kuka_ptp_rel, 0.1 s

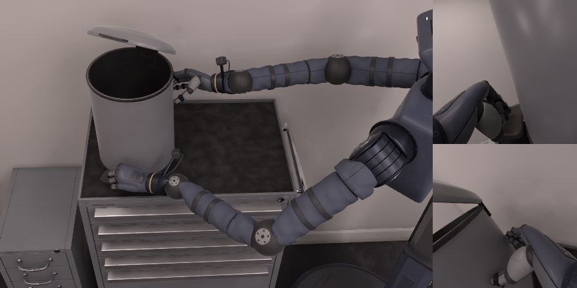R joints 75 -16 -78 43 10 -33 138, 730 260 231, 37 85 -37, 92 -39 3, 80, tips 15 -1 125, 21 94 125, 4 93 125, -12 94 122, -28 95 107. L joints 27 44 -22 68 -25 -24 97, 710 523 64, 72 7 -69, -55 -55 -62, 0, tips 21 -44 80, 18 -45 124, 6 -43 74, -10 -40 66, -22 -38 60. Torso joints 831. Camera -167 1145 1272, 44 -55 -71, -76 -65 4

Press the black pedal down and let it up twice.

R: PTP_REL {A1 0.00, A2 -0.01, A3 0.00, A4 -0.05, A5 0.02, A6 0.03, A7 -0.01}
R: GRIP(77.7)
R: SET_index({index_x 0.7, index_y -2.2, index_z -0.1})
R: SET_ring({ring_x -0.1, ring_y -2.3, ring_z 0.1})
R: SET_little({little_x -0.1, little_y -2.4, little_z 1.1})
